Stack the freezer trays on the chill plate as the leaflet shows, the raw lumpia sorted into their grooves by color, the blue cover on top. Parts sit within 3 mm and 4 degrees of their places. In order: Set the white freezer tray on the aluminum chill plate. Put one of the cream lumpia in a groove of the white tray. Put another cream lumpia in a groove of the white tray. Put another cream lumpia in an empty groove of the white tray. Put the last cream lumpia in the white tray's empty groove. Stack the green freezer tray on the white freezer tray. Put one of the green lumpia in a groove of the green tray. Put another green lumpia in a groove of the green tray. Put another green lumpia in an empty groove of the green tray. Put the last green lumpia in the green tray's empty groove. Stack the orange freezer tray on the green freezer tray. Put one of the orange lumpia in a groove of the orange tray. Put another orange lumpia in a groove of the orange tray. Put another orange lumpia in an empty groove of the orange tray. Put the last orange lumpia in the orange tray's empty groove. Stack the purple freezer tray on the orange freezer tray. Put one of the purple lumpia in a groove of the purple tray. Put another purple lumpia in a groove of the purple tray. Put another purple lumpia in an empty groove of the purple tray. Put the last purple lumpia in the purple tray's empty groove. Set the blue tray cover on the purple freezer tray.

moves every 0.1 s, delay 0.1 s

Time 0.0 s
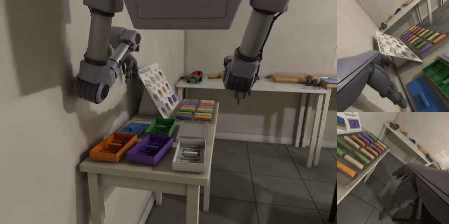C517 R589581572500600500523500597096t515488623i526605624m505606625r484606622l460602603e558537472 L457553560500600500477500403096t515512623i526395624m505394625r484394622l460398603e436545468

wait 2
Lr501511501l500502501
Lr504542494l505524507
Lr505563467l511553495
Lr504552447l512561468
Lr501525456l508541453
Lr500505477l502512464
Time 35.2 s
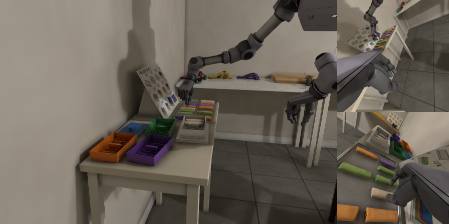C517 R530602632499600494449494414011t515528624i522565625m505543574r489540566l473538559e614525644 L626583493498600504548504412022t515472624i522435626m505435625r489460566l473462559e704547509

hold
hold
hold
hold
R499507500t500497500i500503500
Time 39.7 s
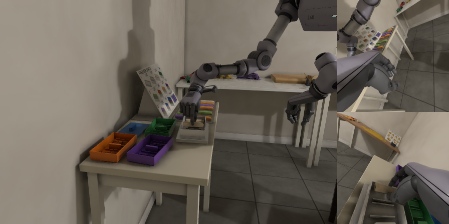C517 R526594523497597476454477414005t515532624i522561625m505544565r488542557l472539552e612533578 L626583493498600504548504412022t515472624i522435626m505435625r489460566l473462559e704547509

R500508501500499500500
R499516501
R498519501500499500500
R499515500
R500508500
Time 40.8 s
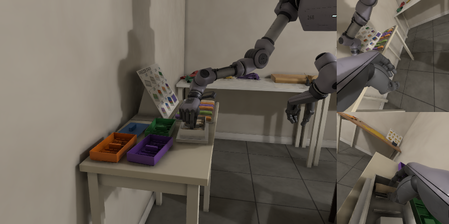C517 R526601524497597476455477414005t515532624i522561625m505544565r488542557l472539552e608531578 L626583493498600504548504412022t515472624i522435626m505435625r489460566l473462559e704547509

Ri500501500
Rt500499500i500501500
Ri500501500
Rt500497500i500502500m500499504r500499503l500499503
Ri500502500m500499506r500499505l500499504
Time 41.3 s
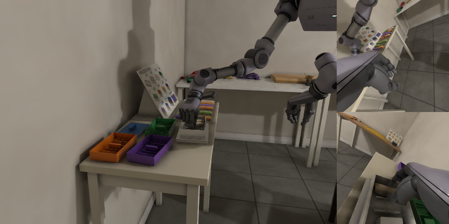C517 R526601524497597476455477414008t514530624i522563625m505544565r488542557l472539552e608531578 L626583493498600504548504412022t515472624i522435626m505435625r489460566l473462559e704547509

Ri500502500r500499505l500499504
Rt500497500
R500491501
R500474503
R504467516501500500500m500500501r500500501l500500501
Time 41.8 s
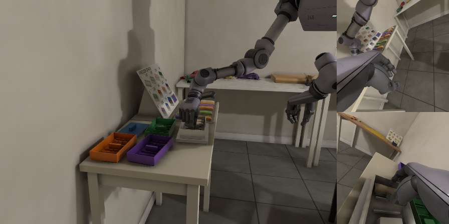C517 R526600524497597476455477414011t514528624i522565625m505543570r489541563l473538556e609532578 L626583493498600504548504412022t515472624i522435626m505435625r489460566l473462559e704547509

R510474537502500500500m500500502r500500502l500500502
R515487556503501499500t501500500m500500503r500499502l500500503
R516498563r500499502
R516502564502500499500m500500502
R517504567502500499500r500500501
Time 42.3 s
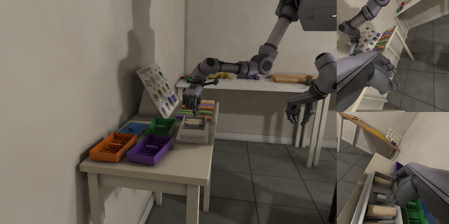C517 R531589543497598479454480414012t515527624i522565625m505543573r489540565l473538559e620541593 L626583493498600504548504412022t515472624i522435626m505435625r489460566l473462559e704547508

R517504566502500499500
R517504565502500499500
R516504564502500500500
R516504564502501500500
R517504566502501499500
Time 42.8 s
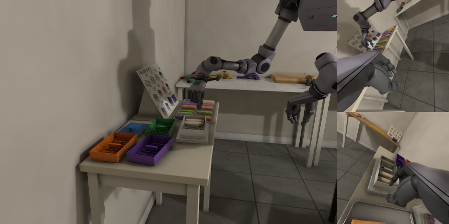C517 R540591577497599483453484413012t515527624i522565625m505543574r489540566l473538559e629541624 L626583493498600504548505412022t515472624i522435626m505435625r489460566l473462559e704547508

R517503565502500499500
R517503565502500499500
R517503565502500499500
R516503564502501499500
R516503565503501500500
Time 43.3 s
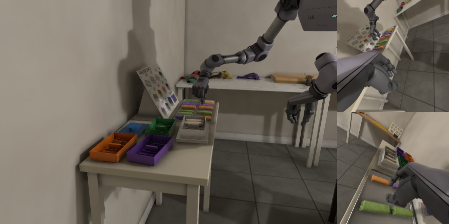C517 R550593611498599487452488413012t515527624i522565625m505543574r489540566l473538559e636526656 L626583493498600504548505412022t515472624i522435626m505435625r489460566l473462559e704547508

R517504565
R517504563502500499500
R516503565502500499500
R516503564502501499500
R517503565502501499500
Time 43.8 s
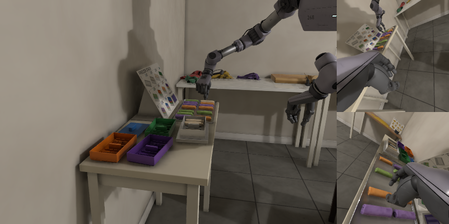C517 R559595644498600491452492413012t515527624i522565625m505543574r489540566l473538559e636504674 L626583493498600504548505412022t515472624i522435626m505435625r489460566l473462559e704547508

R517504563502500499500
R514509554502500500500
R509520537502500500500
R505522517
R502514504
